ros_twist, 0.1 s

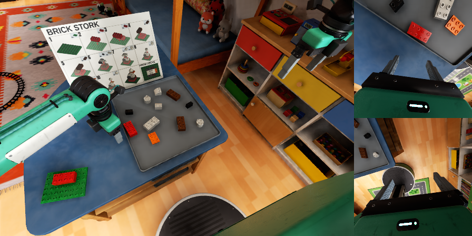R 422 -331 306, 0 0 -100, 0 -100 0, 110. L 536 259 74, 0 0 -100, -88 -48 0, 76. Base. Camera 199 184 607, 49 -27 -83, -37 -92 8

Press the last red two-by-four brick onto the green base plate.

right_twist: {linear: {x: 0.000, y: 0.000, z: 0.000}, angular: {x: 0.00, y: 0.00, z: 0.00}}
right_gripper: {position: 0.110}
left_twist: {linear: {x: 0.071, y: -0.146, z: -0.022}, angular: {x: 0.00, y: 0.02, z: -0.69}}
left_gripper: {position: 0.076}
cmd_vel: {linear: {x: 0.000, y: 0.000}, angular: {z: 0.00}}
